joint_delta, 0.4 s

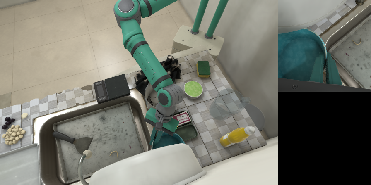R joints 41 84 -100 97 57 -66 -111, 782 55 64, 49 2 -87, -5 -100 -6, 7. Camera 915 91 856, -37 -24 -90, -47 88 -5

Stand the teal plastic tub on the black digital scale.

R594514493556503501504493
